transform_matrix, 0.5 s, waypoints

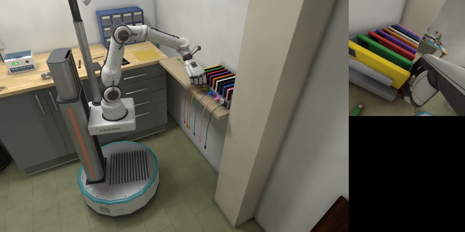R 645 32 926, 17 2 -98, 28 -96 3, 1, tips 23 51 155, 26 82 157, 9 64 89, -14 61 79, -31 59 72. Base. Camera 241 -1273 1728, 13 78 -61, 98 -18 -1
matrix: 0.945 0.278 0.175 0.645 0.280 -0.960 0.016 0.032 0.172 0.034 -0.984 0.926; gripper: 0.001; thumb: 0.023 0.051 0.155; index: 0.026 0.082 0.157; middle: 0.009 0.064 0.089; ring: -0.014 0.061 0.079; little: -0.031 0.059 0.072
base: 0.000 0.000 0.000

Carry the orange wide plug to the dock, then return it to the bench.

matrix: 0.944 0.280 0.175 0.647 0.281 -0.959 0.016 0.034 0.173 0.034 -0.984 0.927; gripper: 0.000; thumb: 0.028 0.063 0.149; index: 0.028 0.070 0.151; little: -0.030 0.059 0.073
